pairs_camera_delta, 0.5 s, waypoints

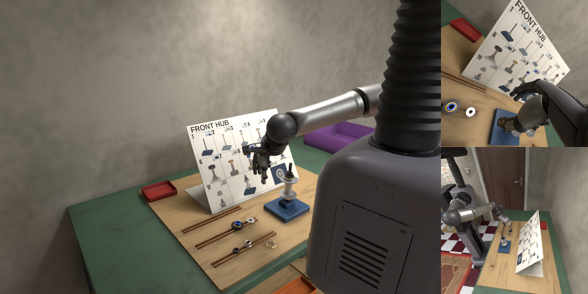R 117 83 815, 0 93 37, -16 -36 92, 45, tips 12 10 105, 20 67 105, 6 68 105, -8 34 55. Base. Camera 549, -1 -93 -37

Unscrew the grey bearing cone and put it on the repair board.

position x=+89 y=-54 z=+32 rotation rx=+0.1 ry=+22.3 rz=+8.3 thumb thumb_x=+0 thumb_y=+0 thumb_z=+0 index index_x=+0 index_y=-1 index_z=+0 middle middle_x=+0 middle_y=+0 middle_z=+0 ring ring_x=+0 ring_y=+0 ring_z=+0 | base forward=+0 left=+0 turn_left=+0.0
